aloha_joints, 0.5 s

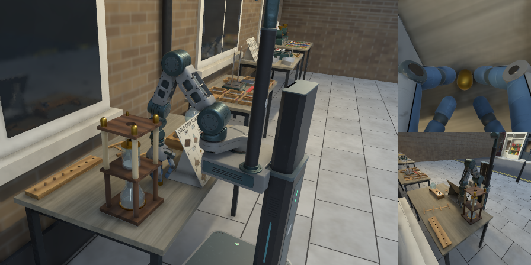R joints -68 58 33 136 2 15 -25, 365 186 51, -6 -4 -100, 83 56 -7, 40, tips 0 -29 158, 30 0 158, 0 30 158, -30 0 158. Torso joints 594. Base. Camera -442 1252 835, 46 -80 -39, -85 -52 6
[-1.188, 1.013, 0.574, 2.377, 0.035, 0.256, -0.429, 0.25, 0.000, -0.029, 0.158, 0.030, 0.000, 0.158, 0.000, 0.030, 0.158, -0.030, 0.000, 0.158, 0.594, 0.000, 0.000, 0.000]

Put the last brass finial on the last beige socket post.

[-1.180, 1.006, 0.680, 2.353, 0.033, 0.170, -0.427, 0.25, 0.000, -0.029, 0.158, 0.030, 0.000, 0.158, 0.000, 0.030, 0.158, -0.030, 0.000, 0.158, 0.594, 0.000, 0.000, 0.000]
